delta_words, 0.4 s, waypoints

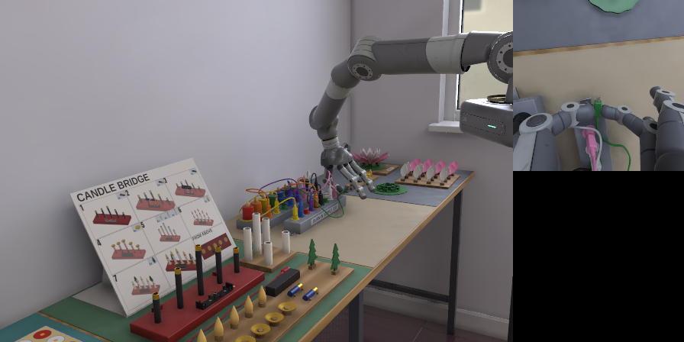R 301 523 1819, 27 96 -2, 68 -21 -70, 7, tips 0 -18 157, 30 96 176, 0 13 160, -30 96 176. Base. Camera 570, -1 23 97, 100 4 0

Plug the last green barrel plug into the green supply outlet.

R right 1 down 21 tipaway 4 ccw 1 tipright 4 close 7t500503499i500498500m500493497r500499500 B500500500
